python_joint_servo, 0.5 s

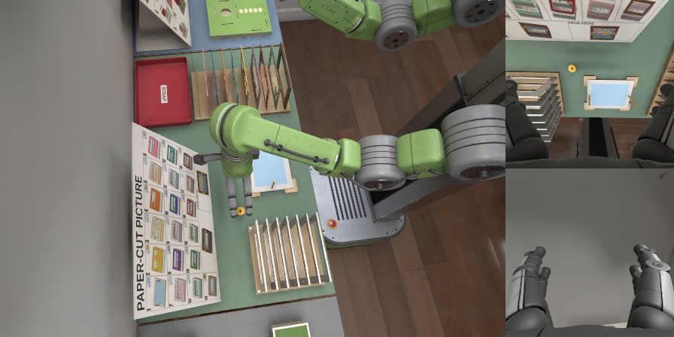R joints 9 -19 60 77 100 10 -46, 659 -333 552, 85 -30 44, -48 -79 39, 126, tips 18 -74 147, 18 74 147, -18 74 147, -18 -74 146. L joints -13 42 -11 84 116 152 -141, 591 80 180, 0 0 -100, 0 -100 0, 126, tips 18 100 127, 18 -103 128, -18 -103 128, -18 103 128. Torso joints 804. Base. Camera 621 342 941, -9 -34 -94, -99 13 5
right.servo_j([0.164, -0.335, 1.056, 1.349, 1.747, 0.183, -0.799])
right.gripper.move(0.126)
right.move_thumb(0.018, -0.074, 0.147)
right.move_index(0.018, 0.074, 0.147)
right.move_middle(-0.018, 0.074, 0.147)
right.move_ring(-0.018, -0.074, 0.146)
left.servo_j([-0.227, 0.729, -0.194, 1.465, 2.029, 2.659, -2.457])
left.gripper.move(0.126)
left.move_thumb(0.018, 0.100, 0.127)
left.move_index(0.018, -0.103, 0.128)
left.move_middle(-0.018, -0.103, 0.128)
left.move_ring(-0.018, 0.103, 0.128)
torso.move(0.804)
base.move(0.000, 0.000, 0.000)

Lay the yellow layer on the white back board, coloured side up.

right.servo_j([0.126, -0.298, 1.039, 1.324, 2.186, 0.751, -1.012])
right.move_thumb(0.018, -0.073, 0.147)
right.move_ring(-0.018, -0.074, 0.147)
left.servo_j([-0.227, 0.730, -0.194, 1.465, 2.027, 2.661, -2.459])
left.move_thumb(0.018, 0.101, 0.127)
left.move_index(0.018, -0.102, 0.129)
left.move_middle(-0.018, -0.102, 0.129)
left.move_ring(-0.018, 0.102, 0.129)
